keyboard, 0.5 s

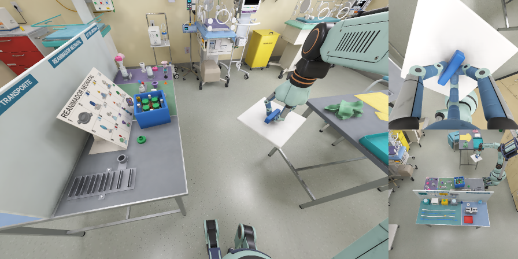R 312 348 364, 2 100 8, 65 5 -76, 11, tips 0 -21 146, 6 7 142, -7 7 142. Base. Head 5 50. Camera 600, 0 76 65, 100 0 0

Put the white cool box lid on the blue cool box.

> x11 B 141 -23 18.1
